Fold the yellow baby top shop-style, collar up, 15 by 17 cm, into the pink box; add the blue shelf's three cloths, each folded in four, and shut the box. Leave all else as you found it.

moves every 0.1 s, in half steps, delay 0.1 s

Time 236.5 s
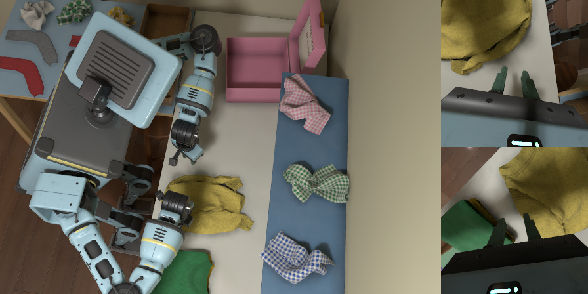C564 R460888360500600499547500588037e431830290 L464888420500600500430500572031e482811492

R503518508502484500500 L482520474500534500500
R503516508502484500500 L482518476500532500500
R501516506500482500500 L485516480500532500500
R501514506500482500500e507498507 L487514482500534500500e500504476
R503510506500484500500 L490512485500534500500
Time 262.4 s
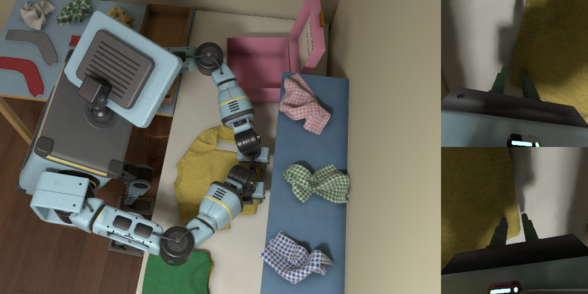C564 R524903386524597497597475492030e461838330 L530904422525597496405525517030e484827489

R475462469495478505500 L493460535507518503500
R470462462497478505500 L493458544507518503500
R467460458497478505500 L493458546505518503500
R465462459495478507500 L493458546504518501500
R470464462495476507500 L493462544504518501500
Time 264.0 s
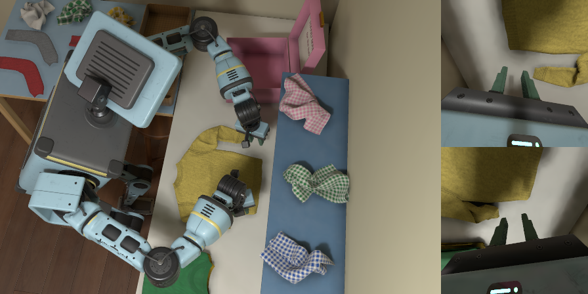C564 R510887370515599497598486516030e453828313 L526887440518598498410518539030e480816508

R495500493507536503500 L494502513497482507500
R493500493505536503500 L494502513497482507500
R491502493505536503500 L492506515497480507500
R493502493507536503500 L494504515497480507500
R493500493507536503500 L494504515497480507500
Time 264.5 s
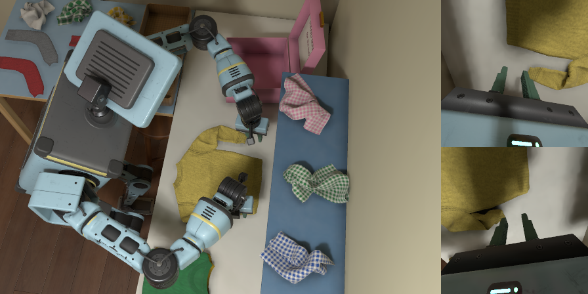C564 R509887369512599498598488482030e452828311 L525888444513599498403513522030e479817510

R493500493505536505500 L492504515497482507500
R491502493505534505500 L492504515497482507500
R491502493505534503500 L494504515497480507500
R491502493505536503500e495498493 L494504515499480506500e497496509
R493502493507536503500e495498493 L492504513499480506500
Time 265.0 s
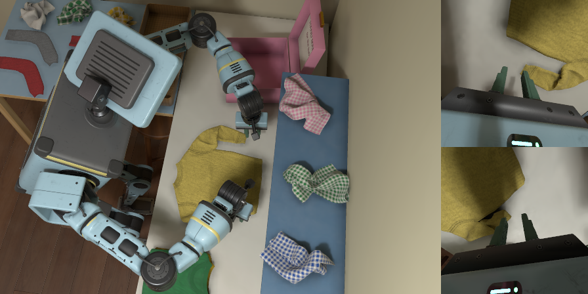C564 R506887367508600499587493450030e451829310 L523889448507600497400507503030e478818513

R493502493507536503500e495500493 L494504511497482507500
R491502493505536503500 L494506511497482507500
R491502495505536505500 L494506511497480507500
R493502495505534503500 L495506509497480507500
R493504493503536504500 L495506507499480504500
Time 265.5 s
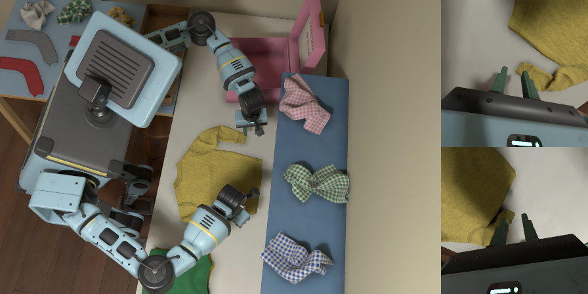C564 R504888365504600502565499424030e449829307 L521890451502600495401501485030e477819516

R493504495502536502500 L497508507500480502500
R493506495500538502500 L497510507502482500500
R493508493500538502500 L497512507502482500500
R491510493500536502500 L497514507500480502500
R491510493500536502500e497498496 L497516507500480502500
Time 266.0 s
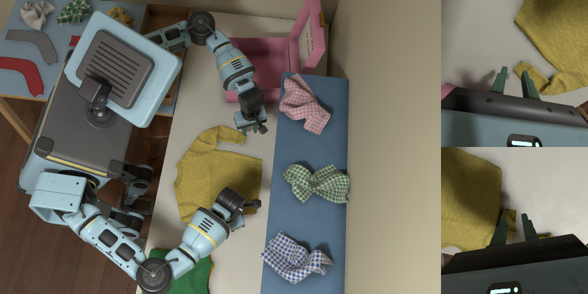C564 R502889363503600502535501406030e448831306 L520893453501600496405500468030e477820517

R491512495498538502500 L497516507502480500500
R491512495500538502500 L497514507502480500500e500498500
R491514493500538502500 L497514505502480500500e498498502
R493514493500538502500 L496514503500482500500e500500500
R491512495500538502500 L497516505500482502500
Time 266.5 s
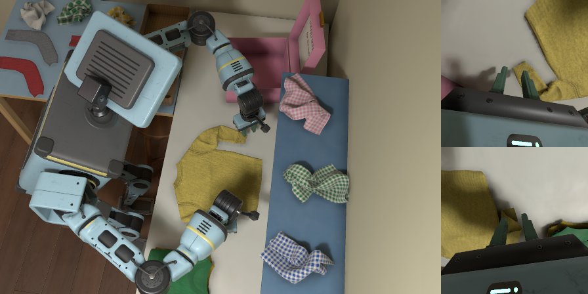C564 R500893362502600501500501400030e447832305 L519897454501600498413500450030e477820517

R491512497500536502500 L499514504502480502500
R493510497500536502500 L499512504502480502500
R495510497498538502500 L498510502502480500500
R495508497498538502500 L499510504500480500500
R496506499500534502500 L498508502500482500500
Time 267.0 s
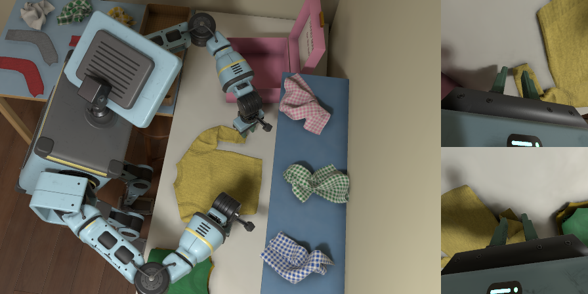C564 R498895361501600500469500405030e446833304 L519900455500600500423500437030e477821517

R498502498500522500500 L498504502500488500500
R500500498500508500500
hold
R500500500
hold
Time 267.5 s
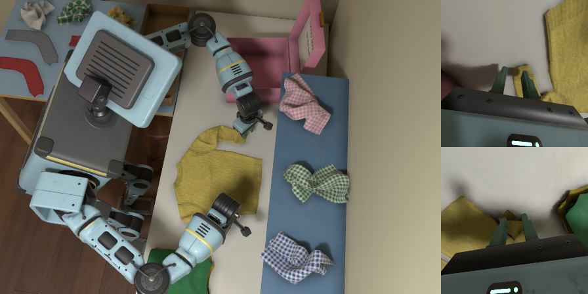C564 R498896360500600500453500412030e446834304 L518901456500600500429500430030e477822517

R500510500 L500508500
R500520500 L498516500
R500528500 L496524501
R500530500e500508502 L496524501
R500532498e500508502 L496522503
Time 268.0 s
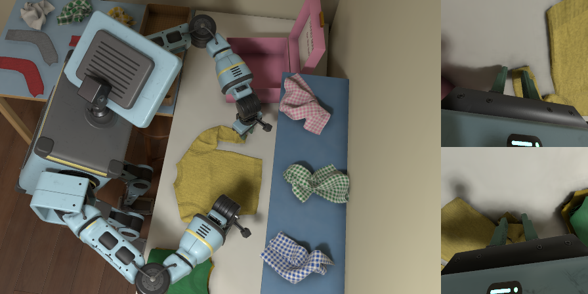C564 R497902360500600500454500411030e446836304 L517905456500600500429500430030e477824517

R502528498 L498518502
R500524498 L500512500
R500516498 L500504500500500500497
hold
R502502498 L500504500502500500496
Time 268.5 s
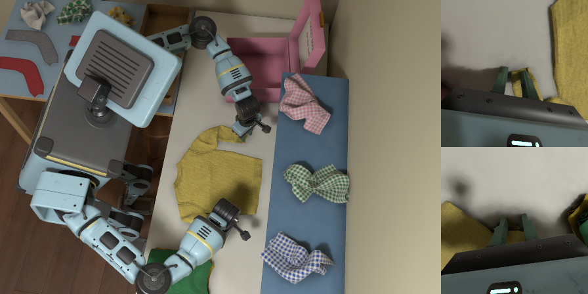C564 R497907360500600500454500411030e446838305 L517907456500600499429500430027e477825517

R501502496500496500500
R501502492500492500500 L500504502500500500496
R500502488500490500500
R500502484500492500500 L500504502500500502497
R501502482500492500500
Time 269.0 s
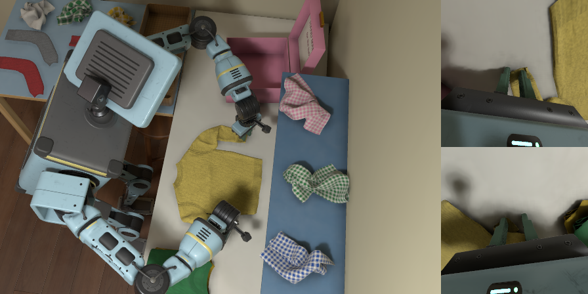C564 R498907358500600500459500409030e445838303 L517907456500600499428499430017e477825517

R503502479500490500500 L500504500502500500496
R503502477498490500500
R501502478498490500500 L500504502500500500496
R503502479500490500500
R503502479500490500500 L500502502500500500497
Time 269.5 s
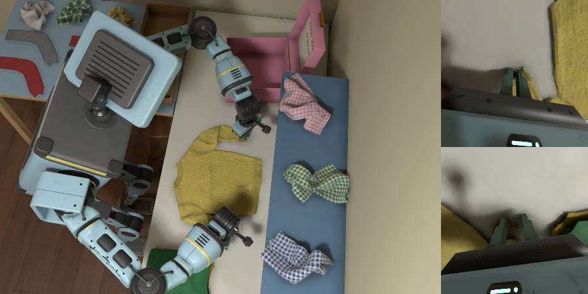C564 R498907352500600500467500406030e443838301 L517907456500600499428500430008e477825516

R505502479500488500500
R507502481500486498500 L502504500
R511502480499484496500
R513502478497482496500
R515502477497482496500
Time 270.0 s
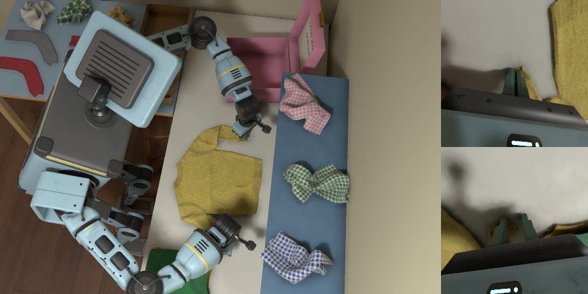C564 R500907347502600500481501402030e440838299 L517907456500600500428500430003e477825516

R517502477499482496500 L500502502
R517502477499484496500e497494496 L501496504502496500500
R517502477499484496500e497492496 L503490504502490500500
R517502479499482496500 L503484506500488500500
R517500479499482496500 L503482508498486500500
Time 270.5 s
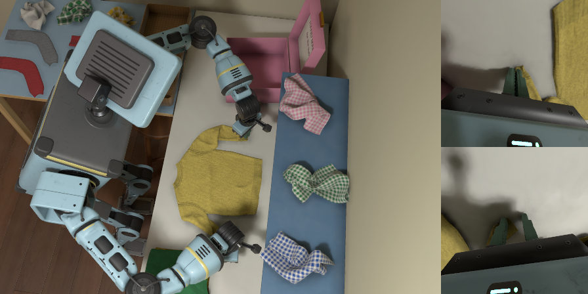C564 R504907341506600501497501400030e439837297 L518906457500600500432500426003e477824517

R517500481499482496500 L504480512500478500500
R516502483499482496500 L504478514500472498500e495482509
R514502486499484496500 L505476517500468498500
R510500488499484496500 L504476524500466498500
R507500493499484496500 L505476530500466498500
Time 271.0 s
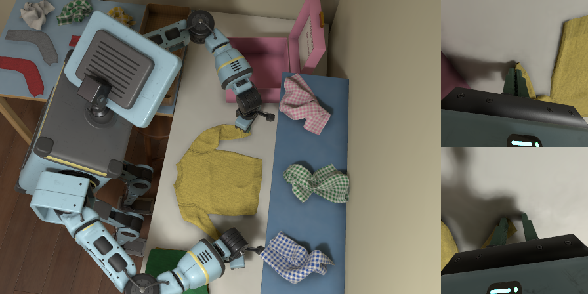C564 R508906336509600502514500401030e439837297 L519900461501600500454501411003e475821521

R505500495500484498500 L507474531498466498500
R504496497500490498500 L505474532498466498500
R502490500 L505474532500466498500
R498482500500504500500 L507476531500466498500
R496478501500510500500 L507478531500466498500e487484520
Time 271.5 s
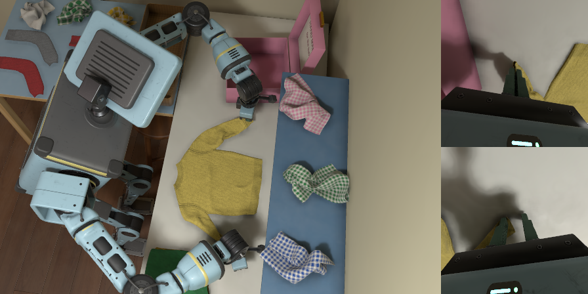C564 R509905336510599502521500402030e438837296 L520893469503600500481500402003e472819526

R496474499500512500500 L505480530500466498500e487486520
R496474499500512500500e497492496 L504480528500466498500e486488516
R496476499500512500500e497488496 L503484522500468498500
R494484499500512500500e497488496 L502490516500470498500
R496490501500508500500 L503494508500480498500
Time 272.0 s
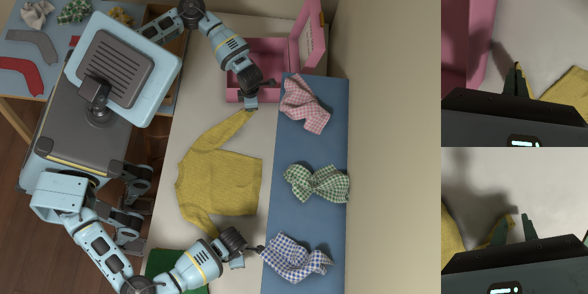C564 R508899335511599501510500400030e437834295 L521888476505600501512500401003e469815531

hold
hold
hold
R498506500500508502500
R492512501501516504500
R490516503501518506500
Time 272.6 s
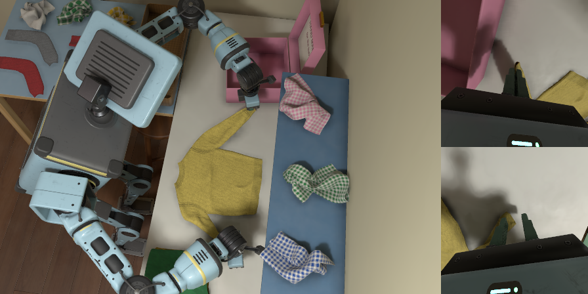C564 R507898336510599501505500400030e437833295 L521888477505600501518500402003e468815531

R488518504501518506500
R486520504501518506500
R486522504501518506500
R486520504501518506500
R488518504501518506500
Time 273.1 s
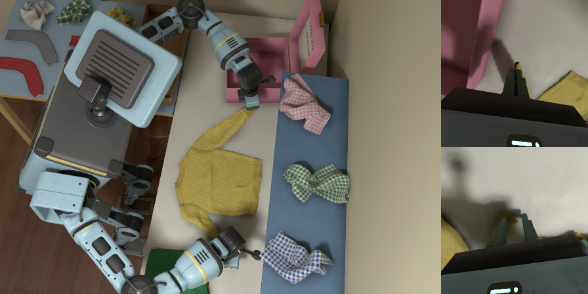C564 R504903337505600500488501401030e438835296 L521888477505600501518500402003e468815531

R490516503501518506500
R492512503501518506500
R496506503
R498502500500504500500
hold
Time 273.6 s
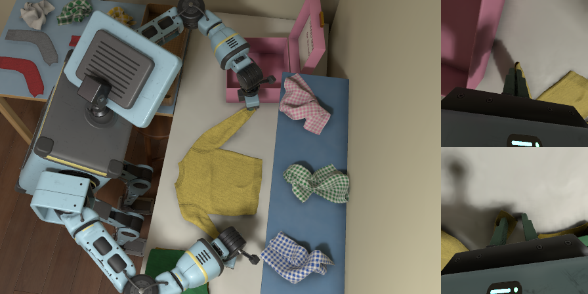C564 R502907337500600500473500404030e438837296 L521888477505600501518500402003e468815531

R500502500500500500497
hold
R500502500498500500494
hold
hold
hold
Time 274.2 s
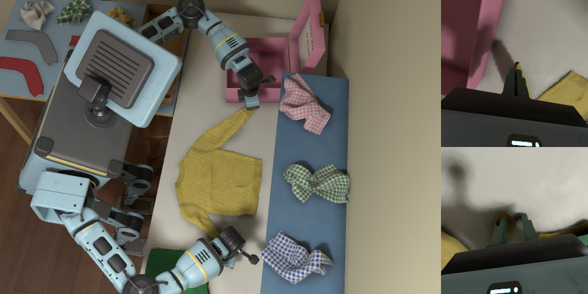C564 R501907337500600500473500404028e438837296 L521888477505600501518500402003e468815531

hold
hold
R500502498500500502496
hold
R500502500500500500496
hold
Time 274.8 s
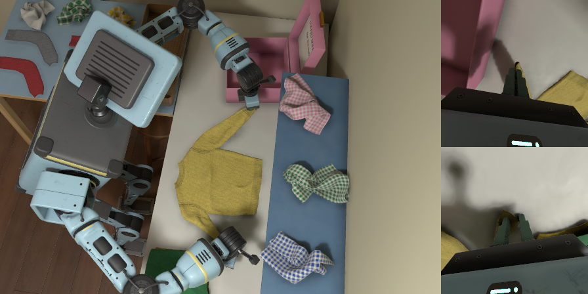C564 R501907337500600500473500404016e438837297 L521888477505600501518500402003e468815531

hold
hold
R500502498500498500496
hold
hold
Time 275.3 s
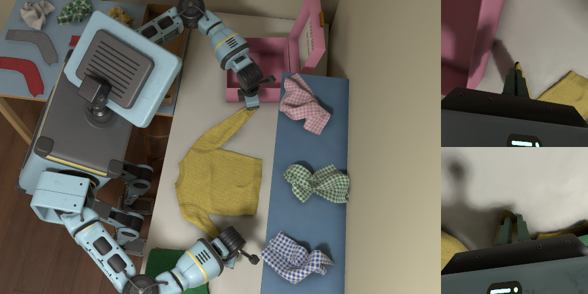C564 R501907337500600500473500404012e438837296 L521888477505600501518500402003e468815531

hold
R500502500500500500497
hold
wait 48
R500502500498500500497
hold
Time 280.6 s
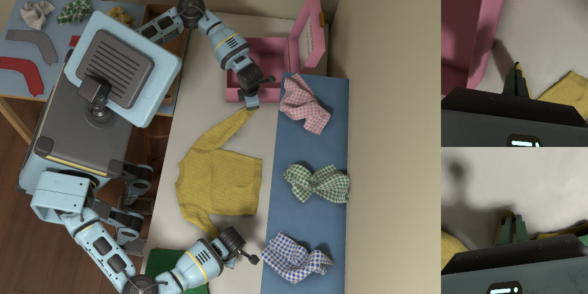C564 R501907337500600500473500404008e438837296 L521888477505600501518500402003e468815531

hold
R500502498500500500504
R500502498500500500495
hold
hold
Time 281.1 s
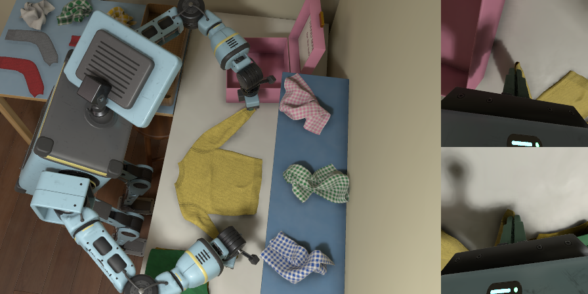C564 R501907337500600500473500404002e438837296 L521888477505600501518500402003e468815531

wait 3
R500500500
R500494498500502500500
R499488496
R499484496500502500500
R497480496500504500500
R497478494500508498500e495484493
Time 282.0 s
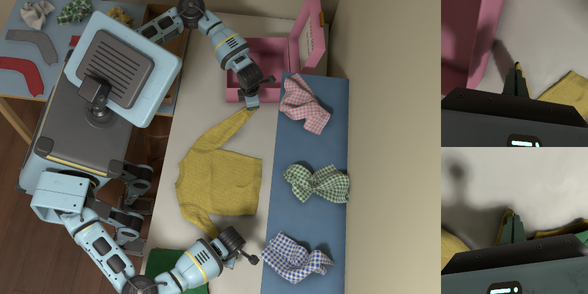C564 R501904337500600500472500404002e437836296 L521888477505600501518500402003e468815531

R497474490500510498500
R494470489500510498500
R492468487500510498500
R492468485498512498500
R492468485498512498500
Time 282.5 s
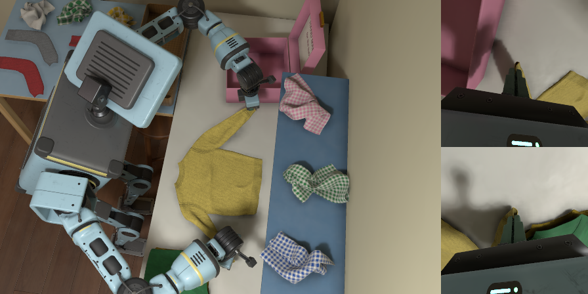C564 R500896334502600499463500407002e434832293 L521888477505600501518500402003e468815532

R492470487500510498500
R492474489500510498500
R493480491497510496500
R497488494498508498500
R500494498500504500500
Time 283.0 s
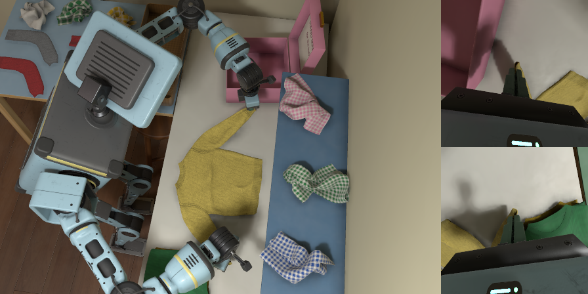C564 R498890331505600497454500411002e431830290 L521888477505600501518500402003e468815532

L500500500
hold
hold
R505492509500500498500 L501494494
R513484520500498498500 L502488488500500498500
R518478528498498498500 L503482481
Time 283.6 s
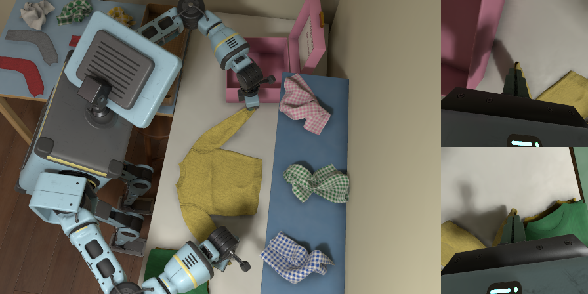C564 R498888332505600498454500411002e433829291 L522887476505600501518500402003e468815531

R521476531498498498500e527484520 L503480479502500498500
R524474535500498498500 L503478477502500498500
R524474535500498498500 L502480475500500498500
R522478535500498498500 L504484473500500498500
R522484535499498496500 L504488473500500498500
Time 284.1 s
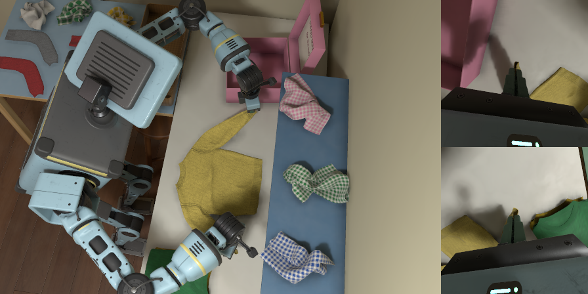C564 R504882340506600497456500410002e439826296 L522882470507600501518500402003e470813528

R519490533 L504492471499500496500
R517496532497500496500 L506494471501500496500e510486476
R515498532497500496500 L505496467501500496500
R515498530499500496500 L507496467
R515498530499500496500 L505500467500500498500
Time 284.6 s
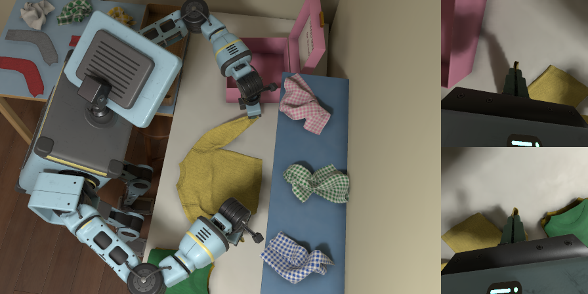C564 R509879350510599495457500410002e446825303 L524880461511599502518500402003e474810521

R515498532 L507498465499500496500
R513498530497500496500 L507498465501500496500
R513500530 L507500467501500496500
R513502530499500496500 L505502467501500496500
R515506530 L505506467499500496500
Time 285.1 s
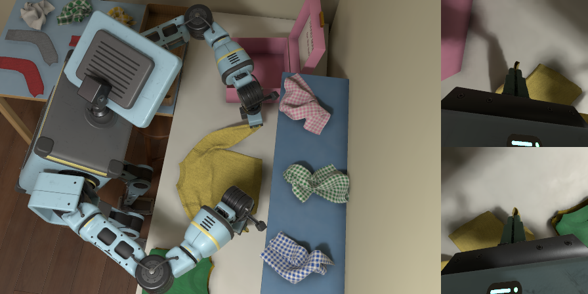C564 R513879357512599494457500410002e450825308 L525880453513599503518500402003e476810515

R515510530499500496500 L505510467499500496500
R513514530497500496500e518498526 L505514467
R513518530 L505518467501500496500e510502470
R514520528499502496500 L505520469e509502468
R512522524499500496500 L506522473499500496500
